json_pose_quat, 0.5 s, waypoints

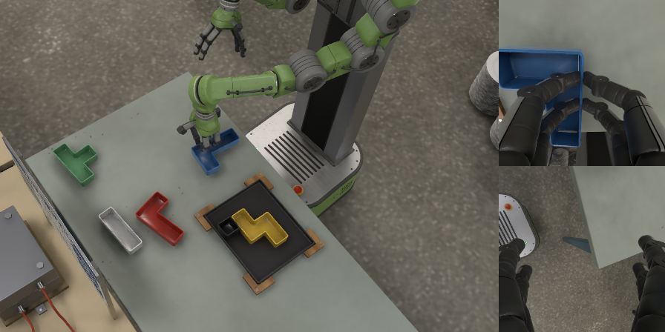R 341 -172 991, 37 21 -91, 90 -31 29, 126, tips 18 -74 147, 18 74 147, -18 74 147, -18 -74 147. L 565 20 922, 1 1 -100, -15 -99 -1, 0, tips 18 5 145, 18 -7 145, -18 -7 145, -18 5 146. Base. Camera 1223 782 2512, -38 -33 -86, -74 67 7
{"right": {"position": [0.341, -0.172, 0.991], "rotation": [0.027, 0.780, 0.588, 0.215], "gripper": 0.126, "thumb": [0.018, -0.074, 0.147], "index": [0.018, 0.074, 0.147], "middle": [-0.018, 0.074, 0.147], "ring": [-0.018, -0.074, 0.147]}, "left": {"position": [0.565, 0.020, 0.922], "rotation": [0.004, -0.997, 0.075, -0.003], "gripper": 0.000, "thumb": [0.018, 0.005, 0.145], "index": [0.018, -0.007, 0.145], "middle": [-0.018, -0.007, 0.145], "ring": [-0.018, 0.005, 0.146]}, "base": [0.000, 0.000, 0.000]}

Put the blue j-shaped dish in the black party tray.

{"right": {"rotation": [0.028, 0.780, 0.588, 0.215]}, "left": {"position": [0.566, 0.062, 0.948], "rotation": [0.016, -0.996, -0.083, 0.002], "thumb": [0.018, -0.021, 0.128], "index": [0.018, 0.030, 0.118], "middle": [-0.018, 0.030, 0.119], "ring": [-0.018, -0.032, 0.118]}}
